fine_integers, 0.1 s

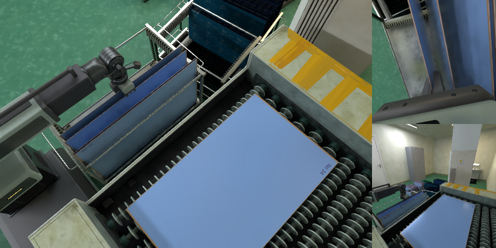R 61 651 737, 1 0 -100, 100 0 1, 2. Camera 663 463 1737, -31 26 -91, 68 73 -2
6126,65118,73676,22223,22136,47,156

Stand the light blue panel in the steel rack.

6119,65123,73563,22221,22134,45,1156
